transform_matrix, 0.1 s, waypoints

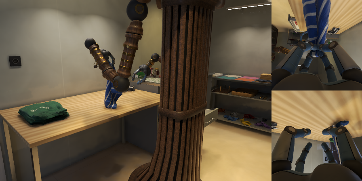R 517 -195 1003, 46 43 -77, -5 88 47, 62, tips 0 -41 178, 40 0 178, 0 40 178, -40 0 178. L 530 93 1165, 14 -77 -63, 61 56 -55, 2, tips 0 12 175, 9 2 173, 2 -10 174, -10 3 174. Base. Camera -752 1102 1319, 68 -70 -22, -71 -70 0
right matrix: -0.884 -0.047 0.464 0.517 0.180 0.883 0.433 -0.195 -0.430 0.467 -0.773 1.003; gripper: 0.062; thumb: 0.000 -0.041 0.178; index: 0.040 0.000 0.178; middle: 0.000 0.040 0.178; ring: -0.040 0.000 0.178
left matrix: -0.777 0.614 0.138 0.530 0.309 0.563 -0.767 0.093 -0.549 -0.553 -0.627 1.165; gripper: 0.002; thumb: 0.000 0.012 0.175; index: 0.009 0.002 0.173; middle: 0.002 -0.010 0.174; ring: -0.010 0.003 0.174
base: 0.000 0.000 0.000

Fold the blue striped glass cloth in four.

right matrix: -0.890 0.021 0.456 0.514 0.216 0.899 0.381 -0.195 -0.402 0.438 -0.804 1.001; gripper: 0.063; index: 0.042 0.000 0.178; middle: 0.000 0.042 0.178; ring: -0.042 0.000 0.179
left matrix: -0.780 0.610 0.139 0.536 0.316 0.577 -0.754 0.093 -0.540 -0.544 -0.643 1.152; gripper: 0.000; thumb: 0.000 -0.010 0.159; index: -0.022 0.000 0.147; middle: 0.000 0.024 0.146; ring: 0.023 0.000 0.146
base: -0.001 -0.001 -0.001
